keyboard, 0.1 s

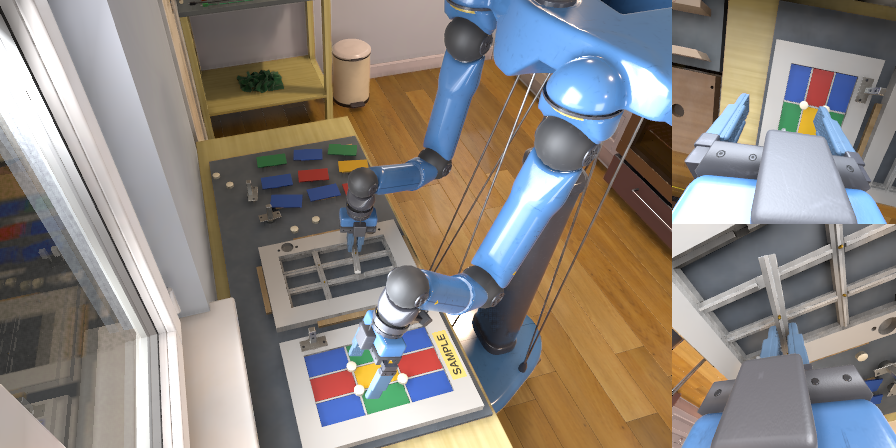R 35 1078 951, -8 100 -5, -99 -9 -9, 15. L 44 944 502, -32 92 -24, -29 14 95, 94. Base. Camera 1152, -1 72 69, 100 1 0

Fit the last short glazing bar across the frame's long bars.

R> d3 f6 s9 q2 x15
